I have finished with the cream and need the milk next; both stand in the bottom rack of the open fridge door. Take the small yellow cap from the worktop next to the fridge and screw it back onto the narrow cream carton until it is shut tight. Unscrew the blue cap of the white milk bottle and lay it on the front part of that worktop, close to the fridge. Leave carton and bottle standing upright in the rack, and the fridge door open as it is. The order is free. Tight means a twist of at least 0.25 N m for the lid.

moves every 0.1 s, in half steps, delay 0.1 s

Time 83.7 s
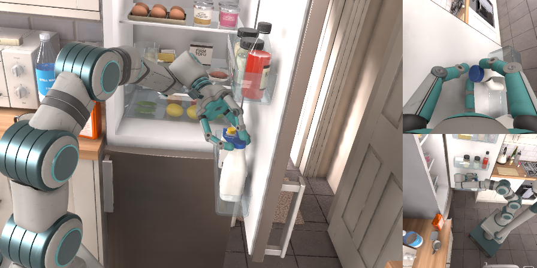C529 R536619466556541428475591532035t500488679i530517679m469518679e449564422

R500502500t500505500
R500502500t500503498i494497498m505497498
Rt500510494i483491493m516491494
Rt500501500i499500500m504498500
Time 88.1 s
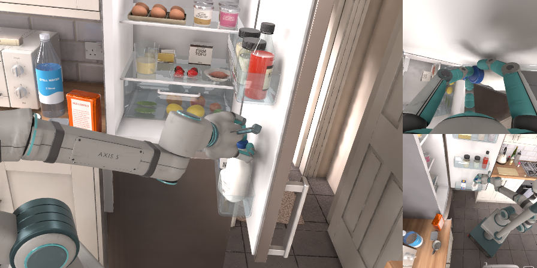C529 R537619467557540571475591468021t500500675i526514677m473514677e402575367

R502488501500502500500t500498500i501501500m499501500
R500486500500506500500t500496500i503501500m497502500
R497490501500514500500t500485500i507504499m493504499
R495496503500526500500t500468503i520512500m480512500
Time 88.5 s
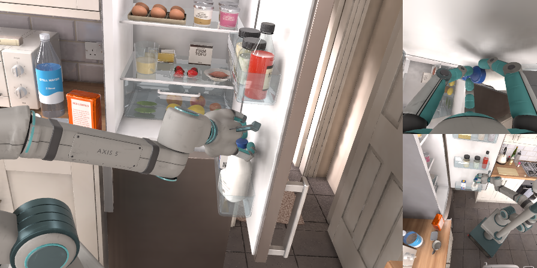C529 R537617467560541569473591469028t500497675i529516678m469517678e401574366

R493502502499534502500t500468503i517511501m483511501
R496498501500532500500t500477502i509506501m492506501
R499498502501528498500i498500500m502499500
R499498504500526500500t500495500i494497500m507496500
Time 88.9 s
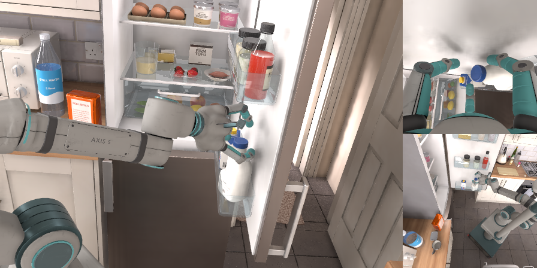C529 R537617467574541554467591476075t500463678i545526679m454527679e403569360

R499500504500528500500i492496500m508495500e549456490
R501502504500536500500i493496500m508495500e563466499
R499502504500544500500
R498502506497550501500
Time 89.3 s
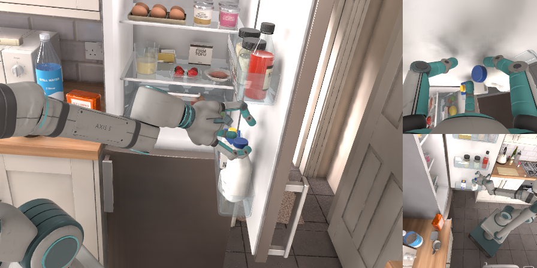C529 R537617467585541534462591486064t500459678i537521679m463521679e414560358

R500502506497554501500
R500502506500556500500
R500502508498558499500
R500502508498558499500
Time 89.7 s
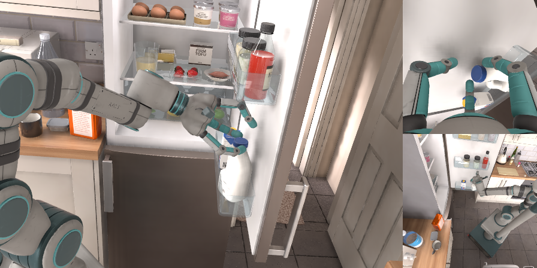C529 R537617467591541498459591502062t500459678i535521679m465520679e429553371

R500502506498556499500
R502502507499556502500
R504502508499558502500
R505502506498558499500
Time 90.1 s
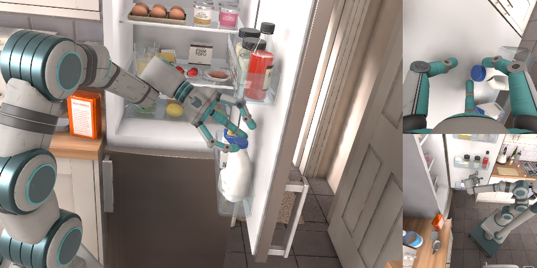C529 R537617467582541460463591519062t500459678i535521679m465520679e439553396

R505502506498556499500
R505502504500548500500
R506502502500536500500
R504500501498522499500
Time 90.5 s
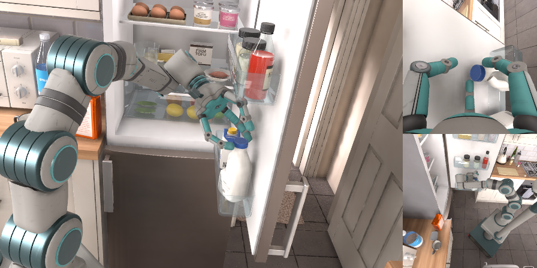C529 R537617467561541432473591531062t500459678i535521679m465520679e447560419

hold
hold
hold
R501506498t500502500i497498500m503499500
R501510496t500504500i496498500m504498500
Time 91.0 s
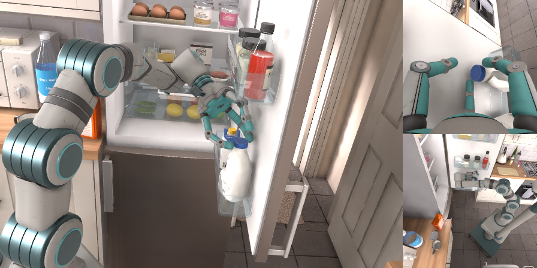C529 R537617467556540428475591532062t500459678i535521679m465520679e450563423

Ri496498500
R503502499502500501500t500504500i496498500m504498500
Rt500504500i496498500m504498500
Ri496498500m504498500
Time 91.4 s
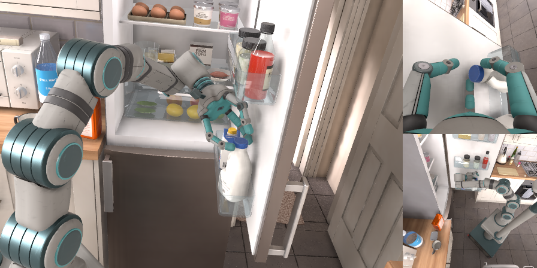C529 R537619466556541428475591532053t500463678i531518679m469518679e450563423

Rt500504500i496497500m504498500
Rt500504501i501500500m499500500
Ri501500500m499500500
Rt500504500
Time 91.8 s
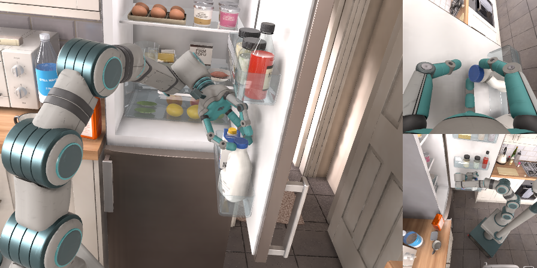C529 R537619466556541428475591533046t500468679i529517679m471517679e450563423

Rt500506500
hold
Rt500505500
Rt500505500
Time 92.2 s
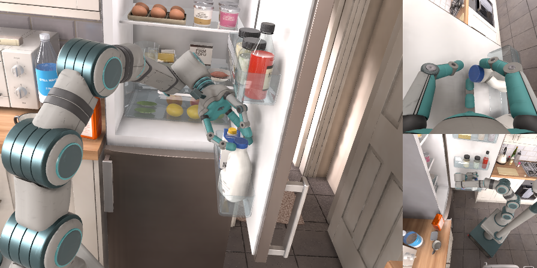C529 R537619466556541428475591533044t500474679i530517679m470517679e450563423

Rt500505500
Rt500505500
Rt500505500
R500500500t500506500
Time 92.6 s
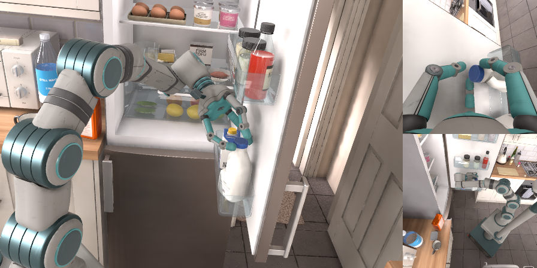C529 R537619466556541428475591533040t500480679i530517679m470517679e450563423

R500502500t500506500
Rt500506500
Rt500506500
Rt500506500
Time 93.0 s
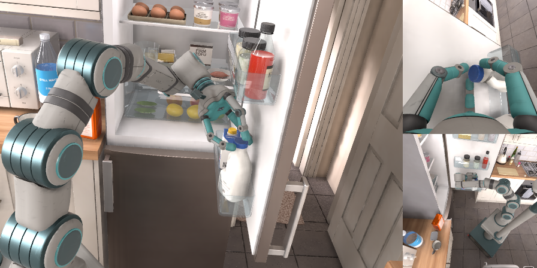C529 R537619466556541428475591533035t500487679i530517679m470517679e450563423

Rt500502499i497499499m503499499
Rt500505497i491495497m509496497
Rt500502500i495498500m505498500
Rt500502499i496498498m504498498
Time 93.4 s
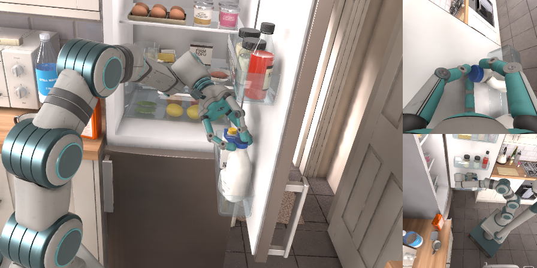C529 R537619466556541428475591532029t500493678i529516679m471516679e450563423

Rt500505497i491496496m509496496
Rt500510494i485492492m515492492
Ri485492493
Rm515493493
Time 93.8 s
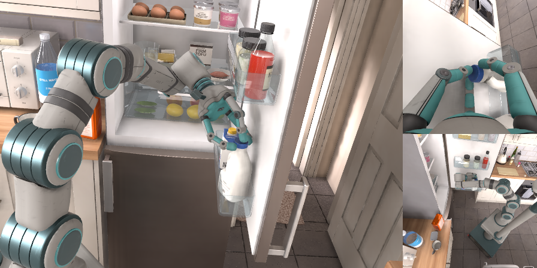C529 R537619466556541428475591532024t500497676i528515678m472515678e450563423

Rt500506496i485493493
hold
hold
R497498501
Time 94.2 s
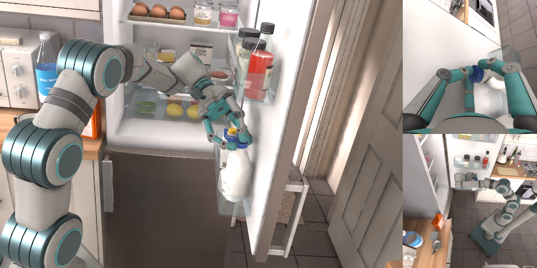C529 R537619466556541428475591532023t500498676i528515678m472515678e450563423

hold
hold
hold
R498498499500476500500t500505497
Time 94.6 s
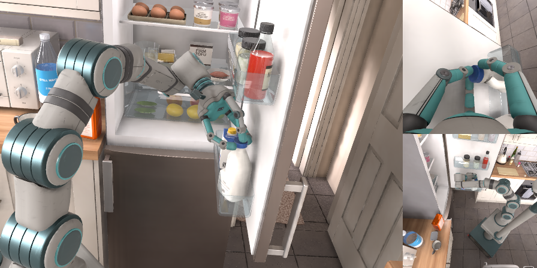C529 R537619466556541428475591532023t500498676i528515678m472515678e450563423

R497498497500452500500
R495498496500444500500i485494493m515494493
R497498495500444500500
R497496495502444501500
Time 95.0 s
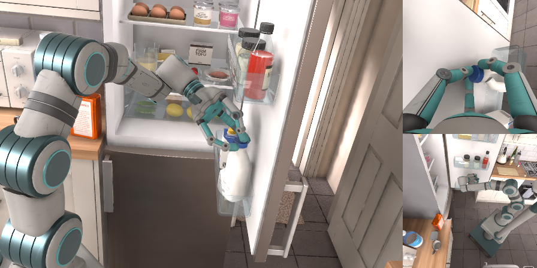C529 R537619466574541447467591524023t500498676i528515678m472515678e443557410

R497496495502444501500
R497498495502444501500m516494493
R499498496502444501500
R500498494500444500500
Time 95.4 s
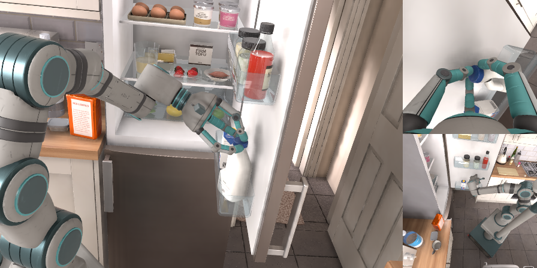C529 R537619467590541483460591508023t500498676i527515678m472515678e435553385

R500498494500442500500
R500496494502444501500
R502496494502450501500
R501496496502454501500
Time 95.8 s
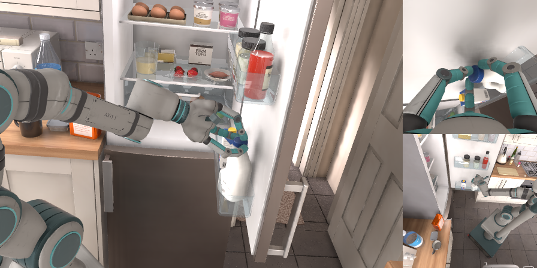C529 R537619467589541522461591491023t500498676i527515678m472515678e422556363

R501496496500464500500
R501496496500474500500
R503496497501480503500
R503498497501480503500
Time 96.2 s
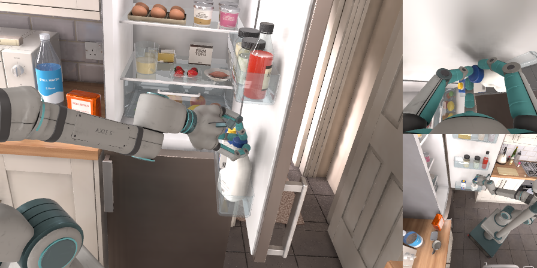C529 R537619467580540545465591480023t500498676i528515678m472515678e410562359

R501498496500480500500m516495493
R501498496500478500500i485494494
R503500497500470500500
R503500497500464500500e485536533
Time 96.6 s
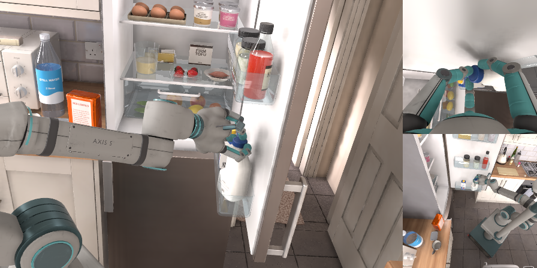C529 R537619467571541557468591475023t500498676i527515678m472515678e403573361

R504498495502468501500e500502534
R503498497502482501500
Rm517495493
hold
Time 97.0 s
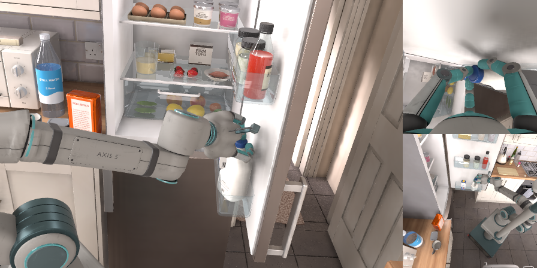C529 R537619467557541571474591469023t500498676i527515678m472515678e401577367

hold
R500492500t500503498i490496496m511497496
R500486500t500501500i498499499m503499499
R500486500500504500500t500498500i501500500m499500500e499484496
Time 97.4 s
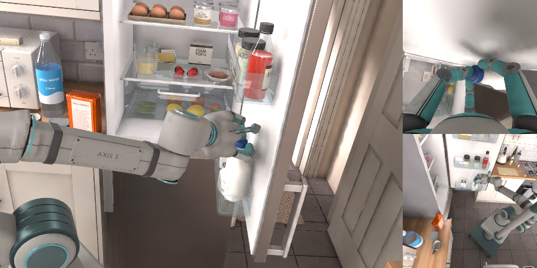C529 R537618467557541571474591469023t500499675i528515678m472516678e401576367

R498488499500510500500t500495501i503500500m497500500e498484487
R496496501500520500500t500489501i505502499m494502499e498488474
R495502503500532500500t500471503i516510500m483510500
R495502503500534500500t500469503i513508500
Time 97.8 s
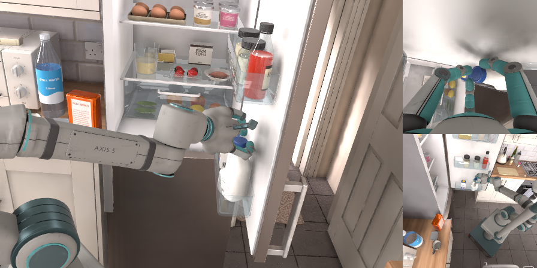C529 R537616467563541566471591471031t500494676i531517678m469517679e401574364

R497500503498532499500t500478502i507505501m492505501
R499500504498530499500t500488500i498499500m502500500e545446483
R501500504500532500500t500495499i494497500m507497500
R499502504500538500500t500496500i494496500m508496500
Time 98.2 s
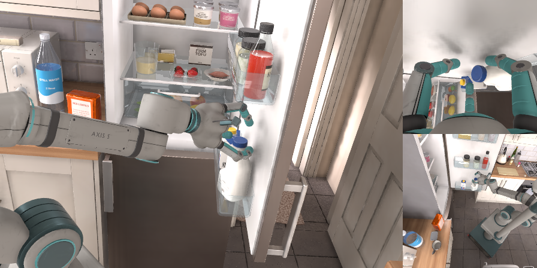C529 R537616467577540549465591479070t500464679i542524679m456525679e407564358

R498502506500546500500
R498502506497552501500t500498501
R500502506497554501500i499500500
R500502508498556499500
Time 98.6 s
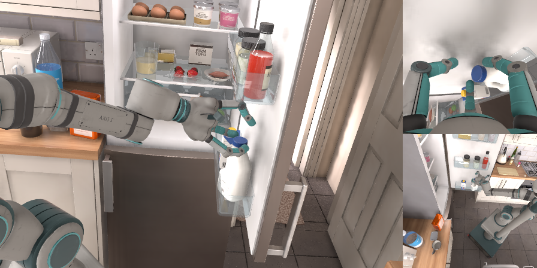C529 R537616467589541521460591492062t500460679i536520679m464521679e422556362

R500502508498556499500
R500502506500556500500
R502502507499558502500
R502504507497558501500
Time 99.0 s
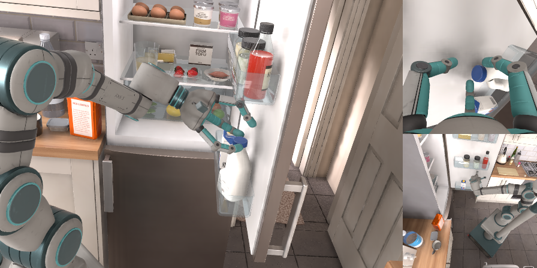C529 R537616467590541483460591509062t500459679i536521679m464521679e434553384

R502504507498556499500
R505502506498556499500
R507502504497556501500
R505502504499548502500
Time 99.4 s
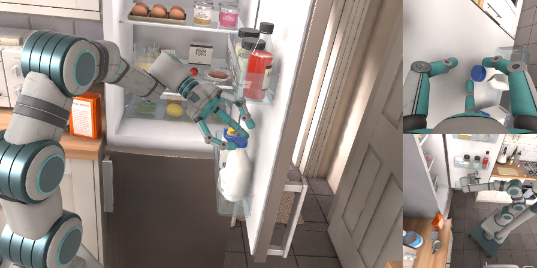C529 R536616467574541447467591524062t500459679i536521679m464521679e443556409

R503502503500536500500
R504500501500520500500
R502502501
hold
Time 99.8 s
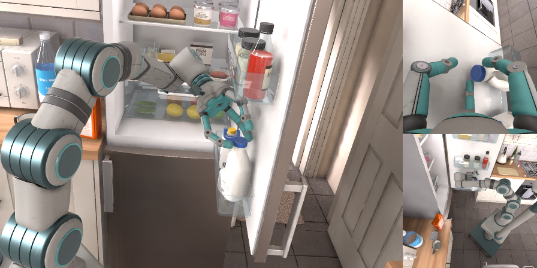C529 R536617467556542429474591532062t500459679i536521679m464521679e449562423

hold
hold
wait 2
R503500499
hold
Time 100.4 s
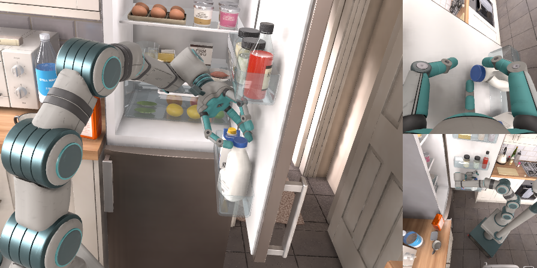C529 R536617467556542429474591532062t500459679i536521679m464521679e450562423

hold
hold
R498502499499502497500t500505500i496498500m505497500
R498504499
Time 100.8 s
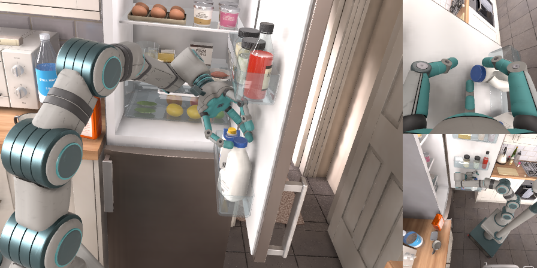C529 R537617467556542429474591532062t500459679i536521679m464521679e450562423

Rt500505500i496498500m505497500
R501500498t500505500i496498500m505497500
Rt500505500i496498500m505497500
Rt500505500i496498500m501499500
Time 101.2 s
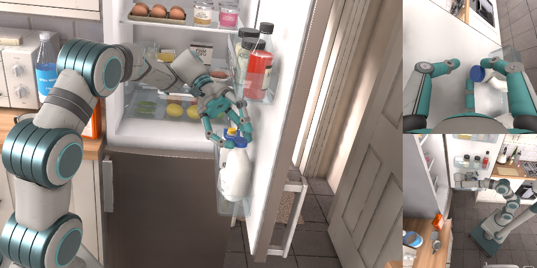C529 R537617467556540428475591532051t500465679i531518679m470518679e450563424

Rt500505500i496497500
Rt500505500i501500500
Rt500505500i501500500
Rt500505500
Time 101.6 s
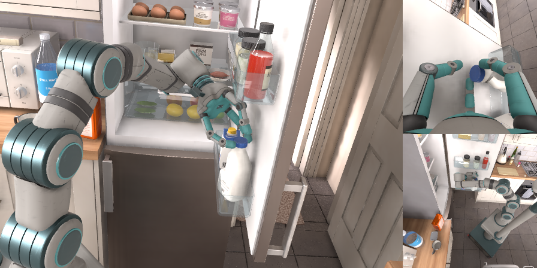C529 R537617467556541428475591532044t500472679i529517679m470517680e450563424

Rt500505500
Rt500505500
Rt500505500
Rt500505500
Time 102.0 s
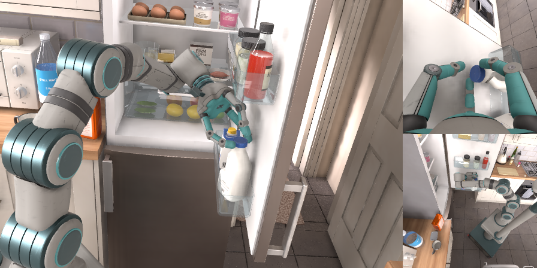C529 R537617467556541428475591532041t500478679i530517679m470517680e450563424

Rt500505500
Rt500505500
R500500500t500506500
R500502500t500506500
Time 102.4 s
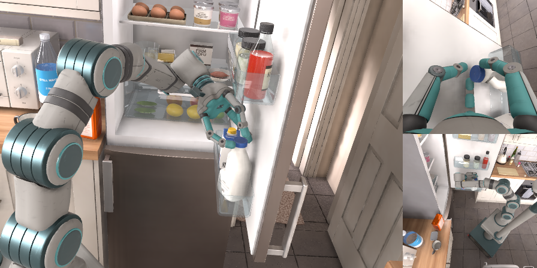C529 R537617467556540428475591532037t500484679i530517679m470517680e450563424

Rt500506500
R500502500t500506500
Rt500502498i496498498m505498498
Rt500504496i491495496m510495496
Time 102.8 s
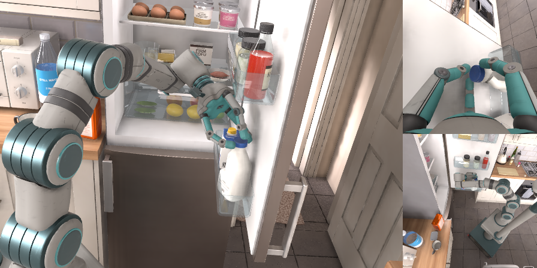C529 R537618467556540428475591532032t500492679i530517679m470517679e450563424

Rt500507494i486492494m515492494
Rt500508495i484492493m516492493
hold
hold
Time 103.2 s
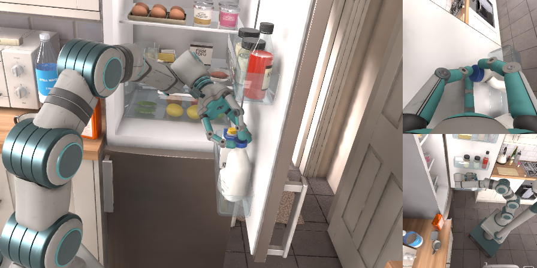C529 R537618467556540428475591532022t500499674i528514678m472513678e450563424

hold
hold
Rt500501499
hold
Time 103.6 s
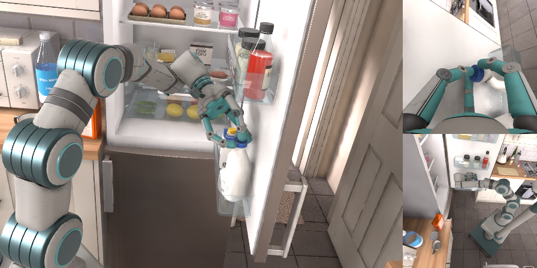C529 R537618467556540428475591532022t500500673i528514678m472513678e450563424

hold
hold
hold
R498496499
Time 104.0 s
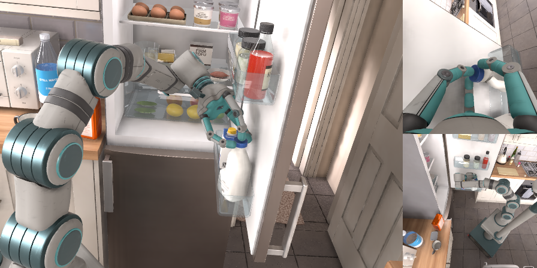C529 R537618467556540428475591532022t500500673i528514678m472513678e450563424

hold
R497496501m516494493
hold
hold
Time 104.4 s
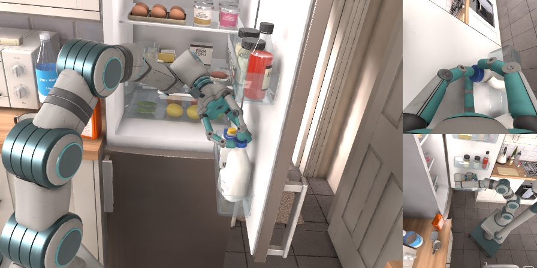C529 R536618467556540428475591532022t500501673i528514678m472513678e450563424

R499496497500476500500
R497496497500452500500
R495494496500444500500m515494493
R495496494500444500500
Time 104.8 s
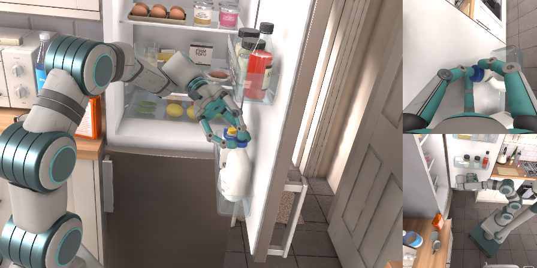C529 R537618467568540439470592527022t500501673i528514678m472513678e446559415

R495494494500444500500
R495494494500446500500
R497494495502446501500
R498496493502444501500
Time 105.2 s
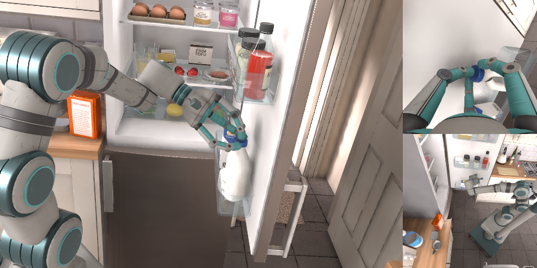C529 R537617467587540472462592512022t500501673i528515678m472513678e437553392

R498496493502442501500
R500494494502442501500
R500494494500444500500
R500494494500448500500
